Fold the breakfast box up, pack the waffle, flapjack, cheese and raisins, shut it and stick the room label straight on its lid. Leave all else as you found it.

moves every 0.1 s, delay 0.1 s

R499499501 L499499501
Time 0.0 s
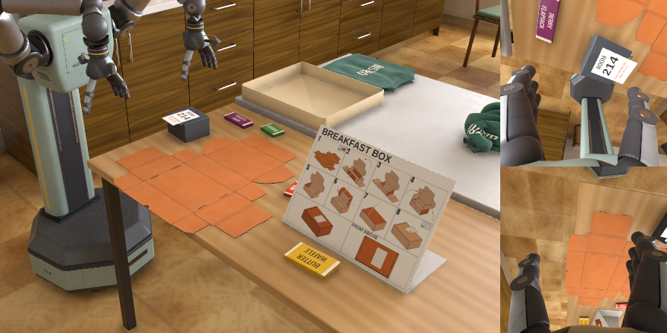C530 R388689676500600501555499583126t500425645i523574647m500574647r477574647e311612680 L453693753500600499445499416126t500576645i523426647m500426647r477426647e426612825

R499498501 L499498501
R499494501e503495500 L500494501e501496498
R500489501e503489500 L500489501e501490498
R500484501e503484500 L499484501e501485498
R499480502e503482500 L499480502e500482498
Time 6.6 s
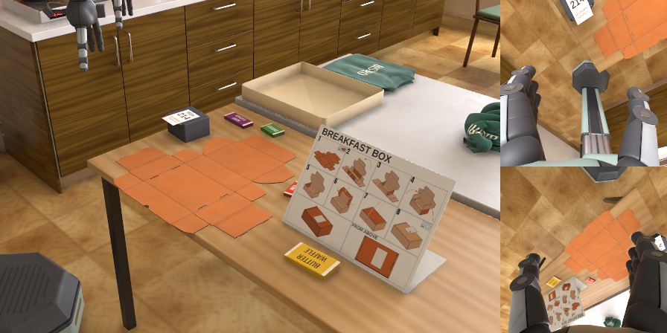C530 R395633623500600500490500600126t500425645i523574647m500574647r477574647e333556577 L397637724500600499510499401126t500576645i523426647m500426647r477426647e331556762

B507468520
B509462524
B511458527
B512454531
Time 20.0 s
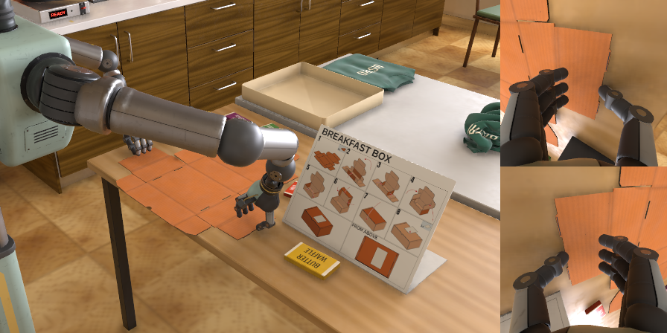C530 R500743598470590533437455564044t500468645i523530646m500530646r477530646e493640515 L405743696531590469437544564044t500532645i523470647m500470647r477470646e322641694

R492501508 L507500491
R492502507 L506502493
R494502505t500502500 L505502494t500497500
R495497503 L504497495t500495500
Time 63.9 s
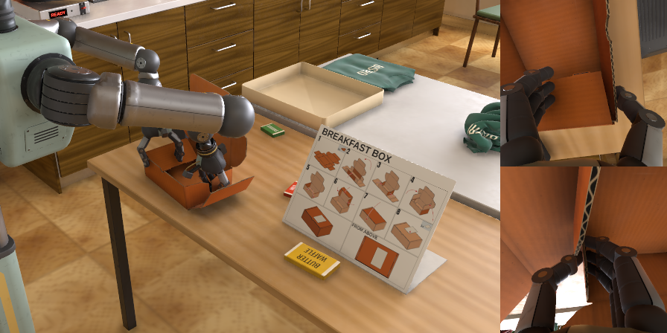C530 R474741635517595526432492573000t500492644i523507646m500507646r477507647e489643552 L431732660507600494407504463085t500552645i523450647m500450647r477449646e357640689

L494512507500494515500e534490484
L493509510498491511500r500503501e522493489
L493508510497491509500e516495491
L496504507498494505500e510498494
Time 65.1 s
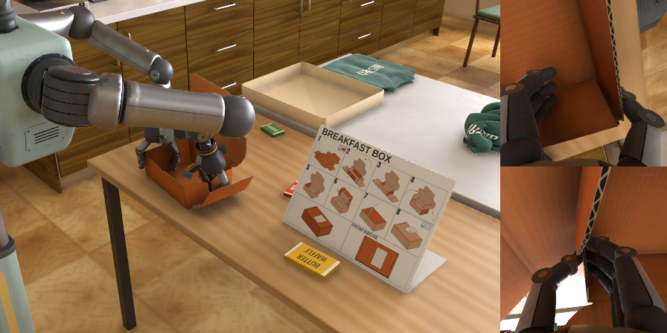C530 R474741635517595526432492573000t500492644i523507646m500507646r477507647e489643552 L425739666493600498402492481081t500552645i523455647m500453647r477452647e370630686

L490502503501523495500i500505500m500504500
L493501504500522495500i500505500m500504500
L494501504499523496500t500499500i500505500m500504500r500499500
Rt500518491m500489496r500487493 L495501505500522497500i500505500m500504500r500499500
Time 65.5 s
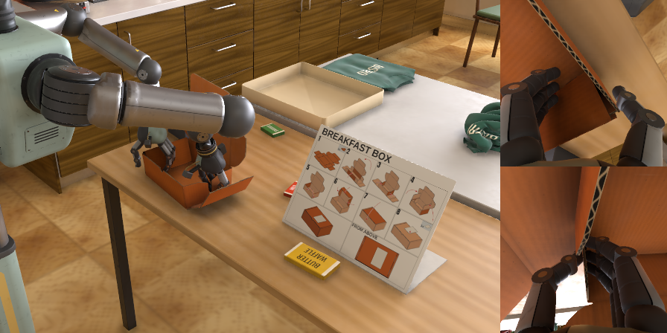C530 R474741635517595526432492573000t500492644i523507646m500507646r477507647e489643552 L422740667499600499401499511078t500552645i523460647m500457647r477454647e365629688

L498500506500522497500i500505500m500505500
L499500506499522497500i500505500m500505500e497494502
L500500506499521498500i500505500m500505500e499494501
L501500505499519498500i500505500m500505500e501496500
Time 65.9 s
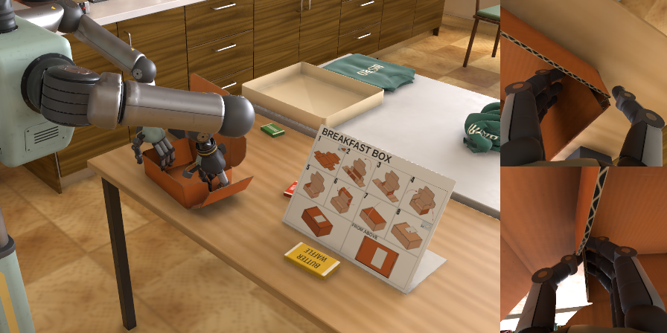C530 R474741635517595526432492573000t500492644i523507646m500507646r477507647e489643552 L422740670503600498410503544072t500552645i523466647m500462647r477452647e362627690

R500501499 L502500504498518498500i500505500m500501500e501497500
L502500504498517498500i500505500
L501500503499516498500i500505500
L501500502499514498500t500488500i500504499m500505499r500504500
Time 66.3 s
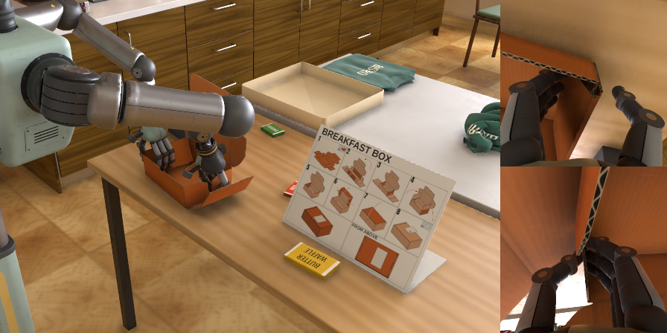C530 R474741635517595526432492573000t500492644i523507646m500507646r477507646e489643552 L423741672505600495425507566071t500552645i523469647m500463647r477453647e361625690

L501500502498512498500t500478499i500509498m500510498r500510500
L501500502497509498500t500472496i500513496m500513497r500513499
L501500501497508497500i500512497m500509498
Lt500480495i500518497m500514498r500515498
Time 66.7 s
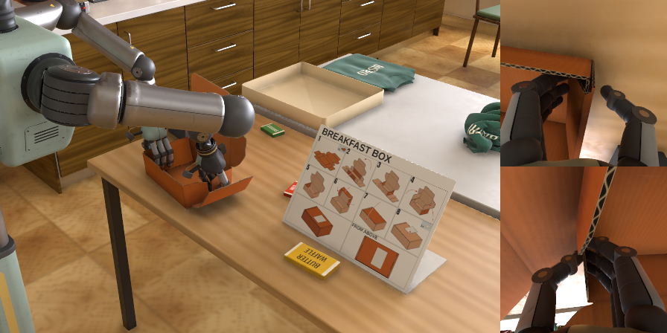C530 R474741635517595526432492573000t500492644i523507646m500507646r477507647e489643552 L424741673507599491438512577039t500530643i523476645m500474645r477463646e360624691

Lt500485496i500518497m500514498r500514498
Lt500488497i500517497m500513499r500513499
Lt500489497i500515497m500511499r500510499
Lt500489497i500512498m500509499r500508499
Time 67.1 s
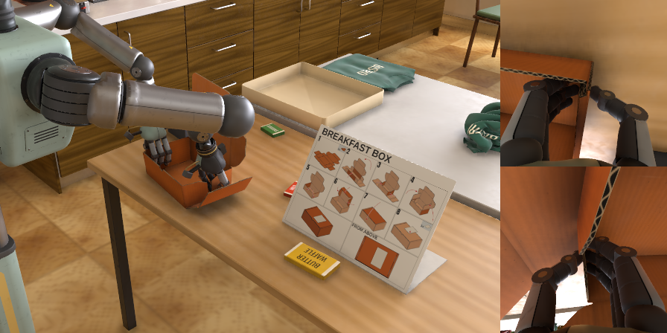C530 R474741635517595526432492573000t500492644i523507646m500507646r477507646e489643552 L423741673508599490439513579009t500515640i523490645m500489644r477480644e359625691

Lt500489497i500512498m500508499r500507499
Lt500488496i500512497m500507499r500506499
Lt500487495i500512496m500508498r500505499
Lt500486495i500513496m500508498r500504500
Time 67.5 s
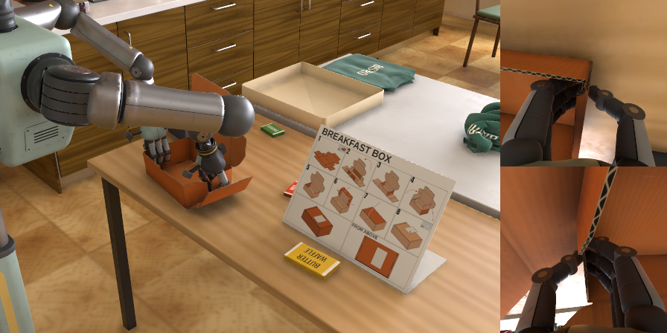C530 R474741635517595526432492573000t500492644i523507646m500507646r477507646e489643552 L423741673508599490439513578004t500514641i523493646m500492645r477486643e359625691

Rt500511495i500490495m500493497r500492496 L500498499498501498500i500513495m500509497r500503500
Rt500502499i500498499m500499499r500499499 L500498500491501493500t500485494i500514495r500503500
R499500499t500499500i500501500m500501500r500501500 L499499500486500490500t500484493i500515494m500510496
L498500501485500489500r500502500
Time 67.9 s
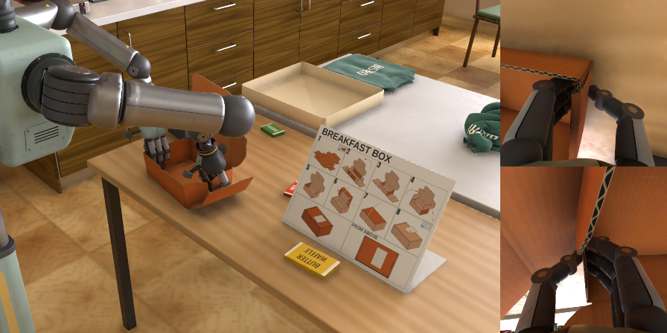C530 R474741635517595526432492573000t500491645i523509647m500508646r477508647e489643552 L424741673516596478441527576004t500513642i523494648m500492646r477490644e351627694

Rt500499500i500500499m500501500r500501500 L498499501488500491500i500516493m500512496
Ri500500499m500501500r500502500 L499498500494500495500t500485494m500512495r500504499
R500500499t500496500i500503500m500504500r500504500 L499498499498501498500
Rt500492499i500508500m500507500r500508500
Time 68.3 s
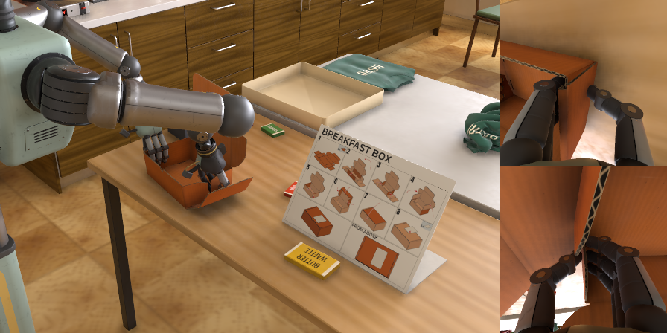C530 R474741635517595526432492573002t500489645i523510646m500509646r477509646e489643552 L423740673524592468444540573003t500512641i523493648m500492647r477489644e345629695

R500493499t500487499i500512500m500510500r500510500 Lt500486494i500517491m500513493
R500478499t500487500i500512500m500512500r500512500e503487502
R500463500i500508500 Le504497499
R498453502500500501500t500495500
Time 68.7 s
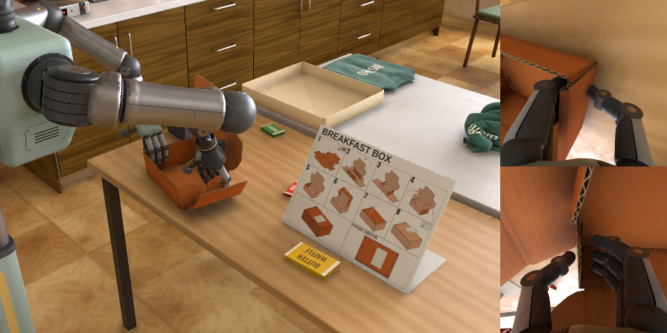C530 R474732635517595526432492573028t500476645i523523646m500522646r477522646e490638552 L423741673524592468444540573003t500512642i523495648m500492647r477488645e345629695

R493455508502501506500t500498500 L500500499502500501500
R483470521505502515500 L501502498507500505500
R476484533508502521500 L502502497510500508500
R473492539509502523500 L501504497512500509500
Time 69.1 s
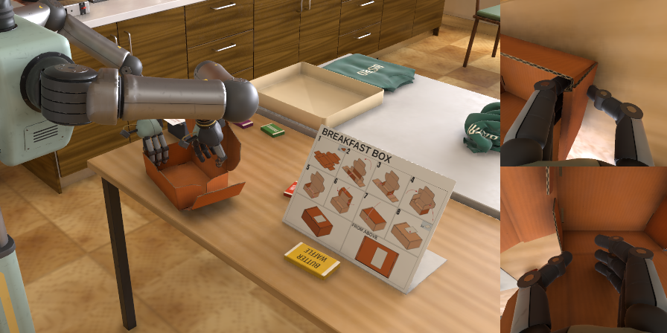C530 R469719642503595530436478573032t500474645i523524646m500524646r477524646e491633551 L423741673520595474443532575003t500513642i523495647m500492646r477488645e348628694

R471496542510501521500 L501505498511500508500
R471502544510500515500
R472507545510500511500e487518522
R473510545510499509500e485518524 Lt500486494i500514493
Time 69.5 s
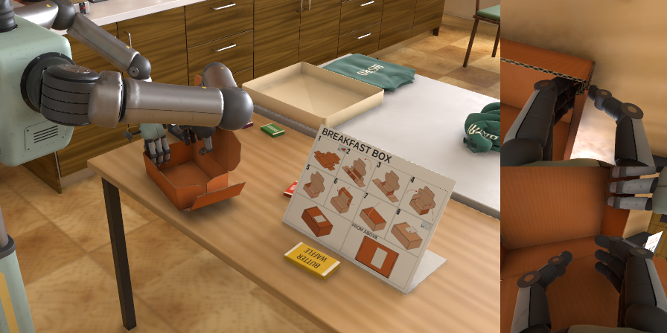C530 R456718661478587543446452569032t500474645i523524646m500524646r477524646e488640556 L424741673511598485440519578003t500513642i523496647m500492645r477489644e356625692

R476510541509499507500e484517522
R480508533508500506500
R486505522506500504500
R494502510
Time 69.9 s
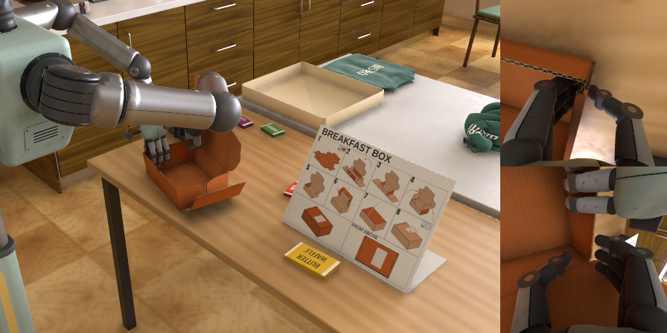C530 R446722677469579553451439562032t500474645i523524646m500524646r477524646e481647565 L424741673511598485440519578003t500513642i523495647m500492645r477489644e356626692

R499500502
hold
hold
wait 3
R499499498
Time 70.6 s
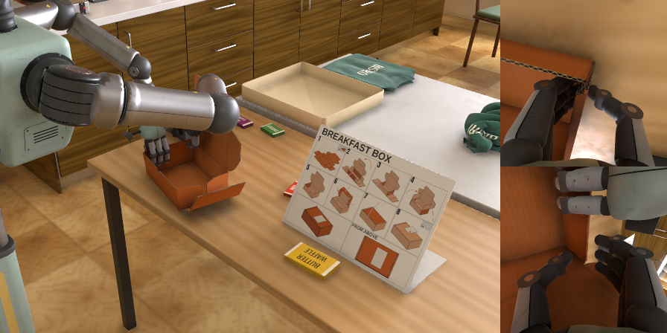C530 R445722679468578554451438561032t500474645i523524646m500524646r477524646e480648567 L424741673511598485440519578003t500513642i523495647m500492645r477489644e356626692

Lm500513494r500504499
R500500499
hold
hold
R498508500500504500500
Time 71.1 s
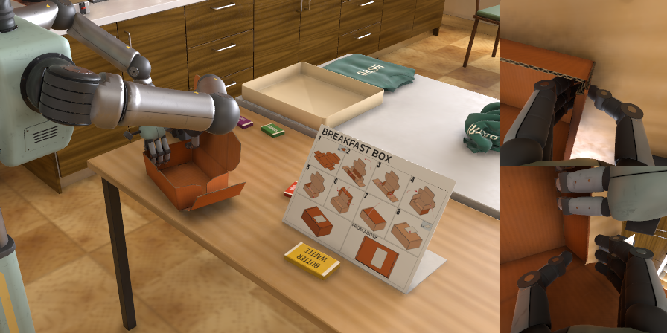C530 R445722678468578554451438561032t500474645i523524646m500524646r477524646e480648566 L424741673511598485440519578003t500513642i523495647m500492645r477489645e356626692

R495519501500509500500
R496522499500507500500
R499520497
R502517496
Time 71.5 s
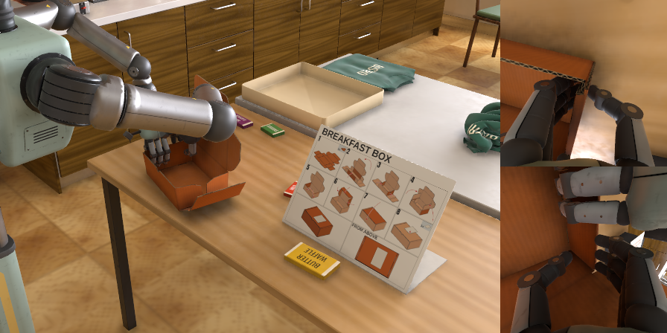C530 R444729679473578557457438565032t500474645i523525646m500524646r477524646e479653566 L424741673511598485440519578003t500513642i523495647m500492645r477489645e356626692

R503519494
R503523494i500495501m500497500
R503526493i500492501m500494500
R502526493i500489500m500491500r500494499
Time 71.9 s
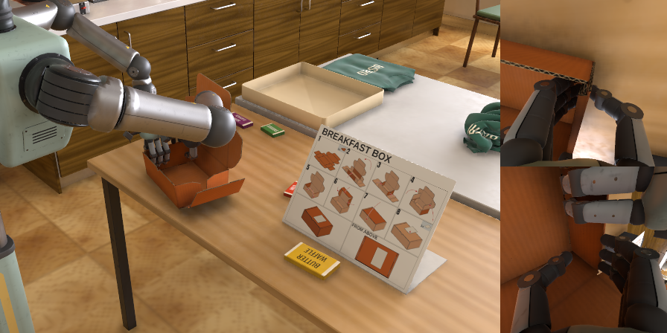C530 R445730678471575559458435563040t500474645i523533647m500532647r477530647e478655564 L424741673511598486440518578003t500513642i523495647m500492646r477489645e356626692

Ri500485499m500488499r500491499
R501523494494501497500i500481498m500485498r500488498 Lt500487495i500515493m500514493
Ri500479498m500482498r500486498
R501523495i500477497m500481498r500485498
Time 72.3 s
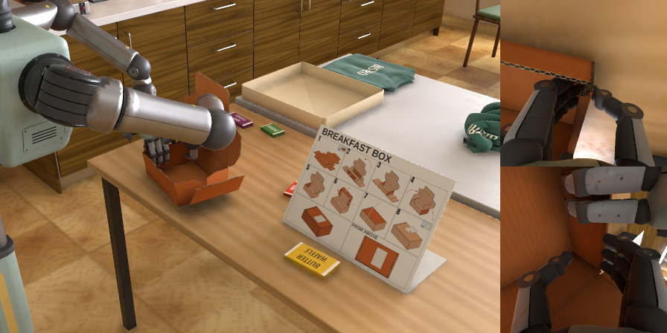C530 R445731678471574561459433562042t500474645i523535648m500533647r477532648e479657562 L424741673511598486440518578003t500513642i523495647m500492646r477489645e357626692

Ri500475496m500479497r500484497
R502525494i500474496m500479497r500483497
R502528493i500474495m500478496r500483496
R503530493i500473495m500478496r500484496
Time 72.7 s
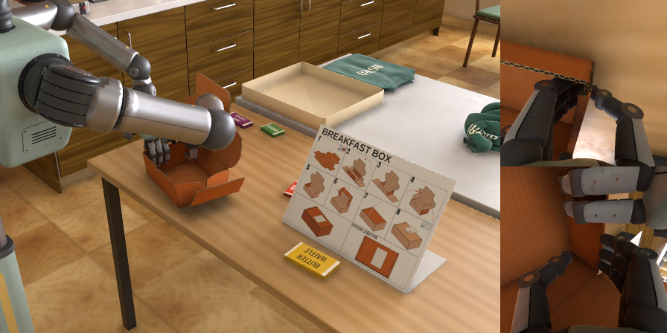C530 R445730678470573561459432561038t500474645i523531647m500530647r477528647e479657562 L424741673511598486440518578003t500513642i523495647m500492646r477489645e357626692

R503532492i500473494m500478495r500484496
R503533492i500472494m500477495r500483496
Ri500471493m500477495r500483496
Ri500470493m500476495r500483496
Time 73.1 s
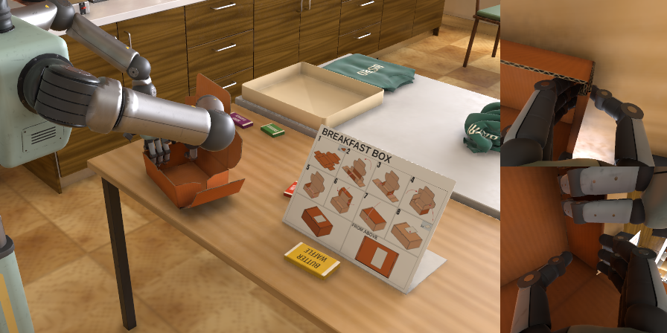C530 R444730678469572562459431560037t500474645i523530647m500528647r477527647e478657562 L424741673512598486440518578003t500513642i523495647m500492646r477489645e357626692

Ri500470492m500476494r500483495
Ri500469492m500476494r500483495
Ri500469491m500476494
Ri500469491m500476494r500484496 L499504500500501501500
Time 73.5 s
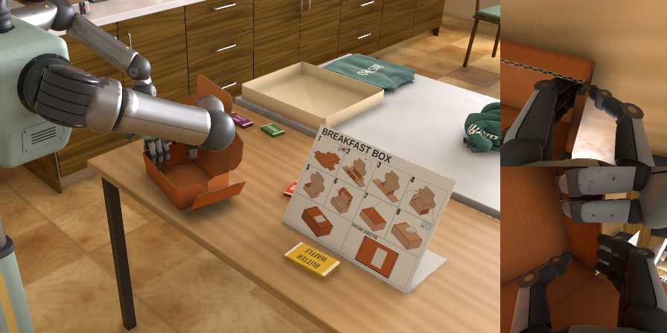C530 R444730678469572562459431560034t500474645i523527647m500526646r477524646e479657562 L424741673512598486440518578003t500513642i523495647m500492646r477488645e357626692

Rm500476494 L499506499502501503500
Ri500470490 L500508499504500504500
Ri500470490 L500509499505500505500
L500511499506501505500
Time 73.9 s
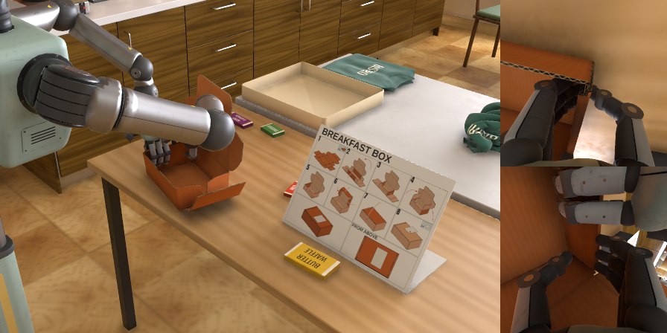C530 R444730679470572562459431560032t500474645i523525647m500524646r477522646e478657562 L424741672507599491439511579003t500513642i523495647m500492646r477489645e361626690

Ri500470490r500487497 L499511499504500504500
Rm500477495 Lt500485494i500515493m500511496r500504498
Rr500488497
Ri500470489
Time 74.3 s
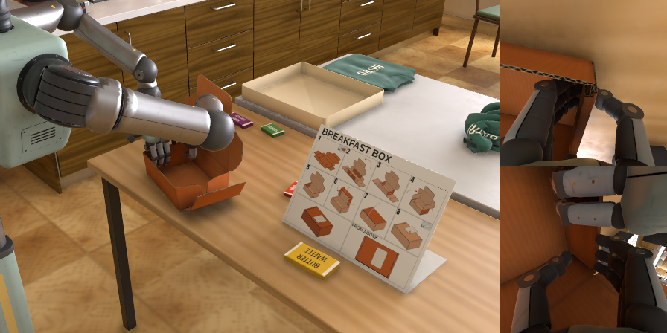C530 R444730679470572562459431560032t500474645i523525647m500524646r477522646e478657562 L424742672504600496439506579004t500513642i523495647m500492646r477489644e364625689

Rr500489497
hold
R504534491t500499500i500471489m500479496r500491498
R503526493t500495500i500475490m500483496r500496498
R501515495t500492500i500479492m500488498r500501499e497493512
R500503497t500490501i500483493m500492499r500506500
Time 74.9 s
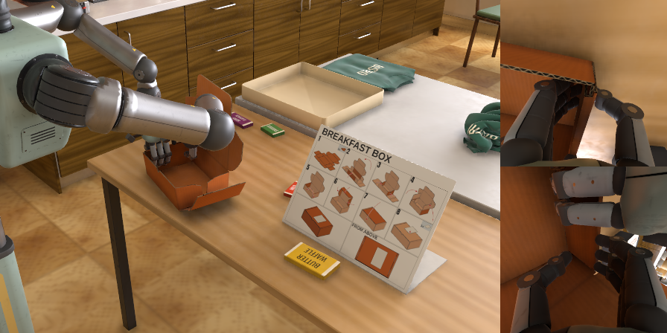C530 R444730679470573562459432561033t500473645i523525647m500524646r477522646e478657563 L424742672504600495439506579003t500513642i523495647m500492646r477489644e364625689

R501491496t500493500i500486493m500495499r500509500
R504480484i500489494m500499500r500511501
R508472468i500498498m500509501r500508501
R512475457498500499500i500517505m500514502 L499510499
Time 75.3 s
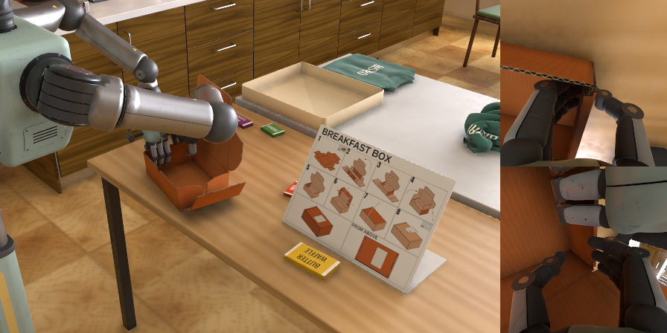C530 R445725676473578557458437565037t500464645i523513641m500519645r477529646e481652563 L424742672504600495439507579003t500513641i523495647m500492646r477489644e364625689

R514481450497500499500i500520505m500513501r500503500e521484460
R516486449496499500500i500516504
R517489449495499500500i500509501r500501500
R518491448495500500500
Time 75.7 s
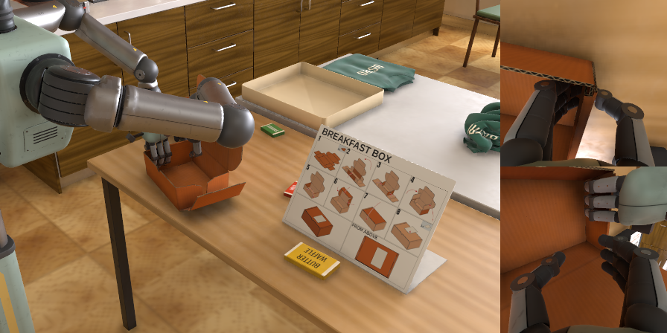C530 R451716655474580554457440568052t500464645i523531646m500533647r477535646e490646545 L424742672504600495439506579003t500513641i523495647m500492646r477489644e364625689

R519491448495500500500
R519491447495500500500
R518491447495500500500
R518493448495500501500e501483457
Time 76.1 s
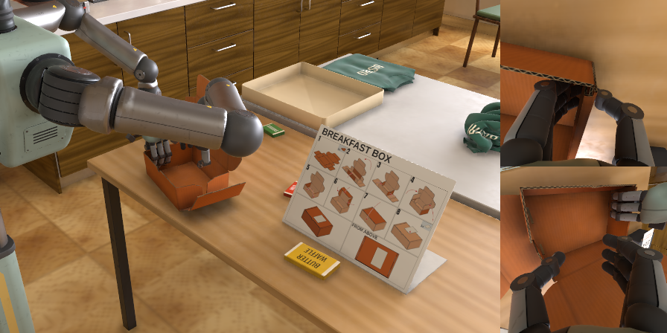C530 R459712633475584549457445572053t500464645i523535646m500535647r477535646e494641525 L424742672504600495439506579003t500513641i523495647m500492646r477489644e364625689

R519497449496500501500
R520501449
R521505448498499500500
R522507448
